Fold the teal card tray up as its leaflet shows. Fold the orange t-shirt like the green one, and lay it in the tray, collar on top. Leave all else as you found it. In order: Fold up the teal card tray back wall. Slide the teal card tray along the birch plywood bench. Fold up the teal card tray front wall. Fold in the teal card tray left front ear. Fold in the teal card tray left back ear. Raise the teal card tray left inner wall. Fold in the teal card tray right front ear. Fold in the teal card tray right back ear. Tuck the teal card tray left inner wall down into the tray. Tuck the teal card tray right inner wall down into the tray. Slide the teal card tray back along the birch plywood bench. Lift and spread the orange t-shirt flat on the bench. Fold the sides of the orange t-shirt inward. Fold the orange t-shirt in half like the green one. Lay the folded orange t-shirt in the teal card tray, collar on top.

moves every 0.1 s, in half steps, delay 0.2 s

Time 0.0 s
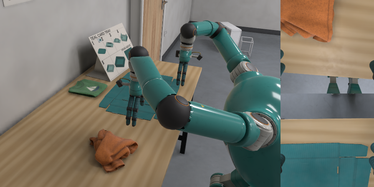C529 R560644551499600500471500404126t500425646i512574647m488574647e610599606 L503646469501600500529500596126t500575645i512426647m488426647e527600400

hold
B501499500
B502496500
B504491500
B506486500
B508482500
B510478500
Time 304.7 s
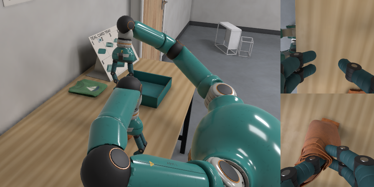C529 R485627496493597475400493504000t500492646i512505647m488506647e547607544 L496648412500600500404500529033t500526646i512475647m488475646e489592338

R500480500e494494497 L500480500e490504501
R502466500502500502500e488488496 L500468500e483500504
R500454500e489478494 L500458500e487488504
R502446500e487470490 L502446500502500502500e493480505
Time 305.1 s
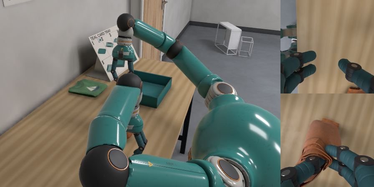C529 R485624496492597475400493504000t500492646i512505647m488506647e546606544 L496645412500600500404500529033t500526646i512475647m488475646e488592338

R502446498e491466489 L502446500e497474504
R502452498e495466491 L500454500e499470504
R500454500e499464492 L500456500e502466502
R500450500502500502500e501458490 L500452500e504462503
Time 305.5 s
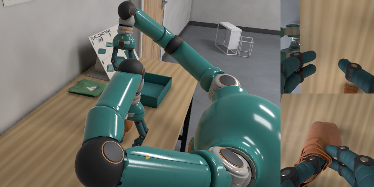C529 R486613496492597475400492504000t500492646i512505647m488506647e544600542 L496634412499600501404498529033t500526646i512475647m488475646e487588338

R502450500e503456490 L502450500e506460501
R502452498e506456489 L502452500500500502500e508460501
R500454500e506456489 L500456500e510460499
R500460500e506462489 L500462500e510464499
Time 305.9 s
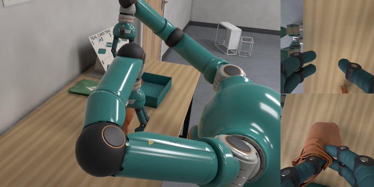C529 R486602496491597476400491504000t500492646i512505647m488506647e544591540 L497623412498600501404498529033t500526646i512475647m488475646e487580339

R500466500e506468489 L500466500e510470499
R498472500e506472487 L500472500e510476499
R498478502e508474485 L498476500500500498500e514476498
R496490501498500498500e508480485 L498486502e514482500
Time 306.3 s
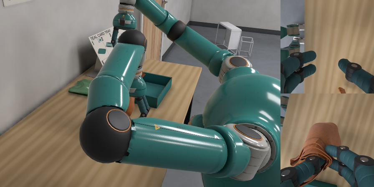C529 R486593496491597476400492504000t500492646i512505647m488506647e545582537 L496615412498600501404498529033t500526646i512475647m488475646e490572339

R494508501499500496500e499500490 L496502501499500496500e502502502
R494512501e493510495 L498510502e496512503
L498502500
hold
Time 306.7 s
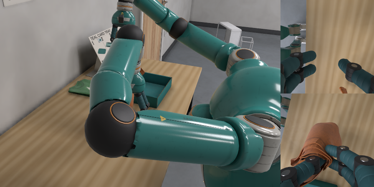C529 R485593496493597475400494504000t500492646i512505647m488506647e546579534 L496614412501600500404501529033t500526646i512475647m488475646e492569339

hold
hold
hold
hold
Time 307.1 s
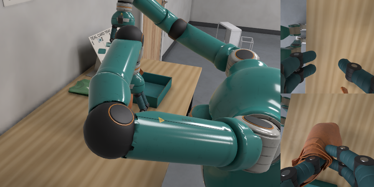C529 R485593496493597475400493504000t500492646i512505647m488506647e546580534 L496613412500600500404500529033t500526646i512475647m488475646e491570339

hold
hold
hold
L500500500
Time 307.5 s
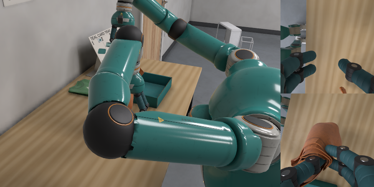C529 R485593496492597475400493504000t500492646i512505647m488506647e546580534 L496613412500600500404500529033t500526646i512475647m488475646e491570339

hold
hold
hold
hold
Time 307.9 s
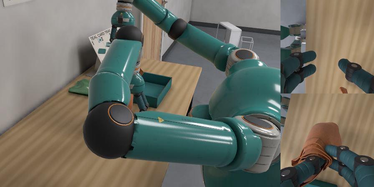C529 R485592496492597475400493504000t500492646i512505647m488506647e546580534 L496613412500600500404500529033t500526646i512475647m488475646e491570339

hold
hold
hold
hold
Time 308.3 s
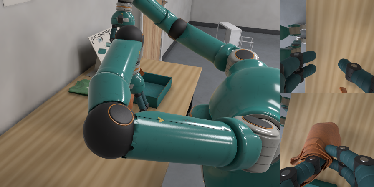C529 R485592496492597475400493504000t500492646i512505647m488506647e546580534 L496613412500600500404500529033t500526646i512475647m488475646e491570339

hold
hold
hold
hold
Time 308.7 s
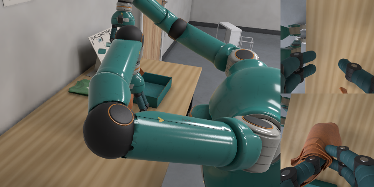C529 R485592496492597475400493504000t500492646i512505647m488506647e546580534 L496613412500600500404500529033t500526646i512475647m488475646e491570339

hold
hold
R500500498500506500500 L495498505506496501500t500501500
R498502498500512500500e507492505 L490496513514492500500i500499500m500499500
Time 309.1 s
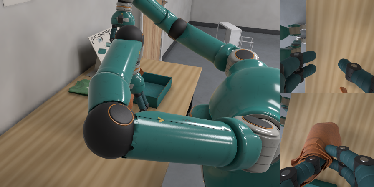C529 R485592496492597475400493504000t500492646i512505647m488506647e546580534 L496613412500600500404500529033t500526646i512475647m488475646e491570339

R497502496500514500500 L488494515516490498500
R497502494500516500500e509488505 L488494515516490498500t500501500
R497504494500520500500e513482506 L490496517516490500500i500499500m500499500
R497504494498522500500e515480508 L490496517516490500500t500501500i500499500m500499500
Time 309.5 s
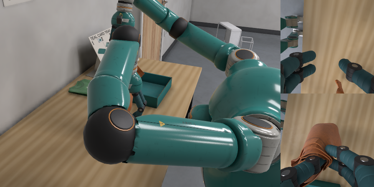C529 R484593495490597476401493513000t500492646i512505647m488506647e547579535 L494612415501600509403498523035t500527646i512475647m488475646e492571337

R497502494498524500500e515478506 L488494515518490500500
R495506493500524500500e512480504 L488498515516490498500t500501500i500499500m500499500
R495500491500526502500 L488494515516490500500i500499500m500499500
R495508493500528500500 L488498515516490500500t500501500i500498500m500498500
